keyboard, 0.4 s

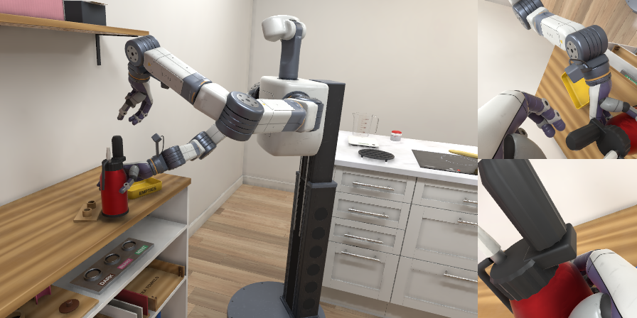R -375 435 1042, -36 41 -84, -92 2 40, 71, tips 15 7 125, 20 92 126, 3 92 125, -13 93 122, -28 92 108. L -322 212 1051, -58 81 -8, -31 -31 -90, 46, tips 15 -17 124, 24 -77 125, 6 -78 125, -10 -40 66, -21 -39 59. Base. Camera 546, 2 29 96, 100 -6 0

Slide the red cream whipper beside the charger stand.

R> d1 f11 s1 x15 L> a21 f20 w16 k3 q3 l15
